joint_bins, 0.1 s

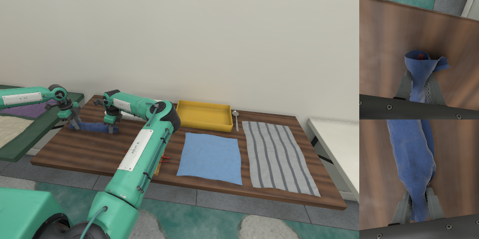R joints 102 17 -112 74 -66 66 -37, 689 -28 17, 1 21 -98, 100 -4 0, 25. L joints 101 32 -110 78 -68 70 -52, 695 163 17, -1 -22 -98, 100 -4 0, 22. Torso joints 472. Base. Camera -41 -431 698, 78 4 -62, 8 -100 4

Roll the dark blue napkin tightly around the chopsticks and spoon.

128 128 128 128 128 128 128 52 128 128 128 128 128 128 128 52 128 128 128 128
